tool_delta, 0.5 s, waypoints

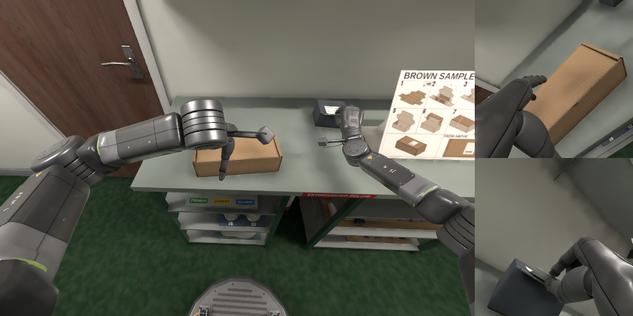R 401 429 609, 15 50 85, 9 -87 49, 0, tips 15 42 123, 17 52 125, 6 45 63, -10 42 56, -22 42 51. L -27 376 338, -1 100 3, -13 3 -99, 96, tips 11 30 114, 25 -133 108, 4 -150 106, -15 -115 114, -32 -102 97. Base. Head 3 45. Camera 1357, 0 75 66, 100 0 0

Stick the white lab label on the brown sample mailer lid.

R500521472500500500501t501511495i503486494m500500500r500502499l500500500 L500501500501500500500t500500500i500500500m500500500r500491499l499495499 B500500500
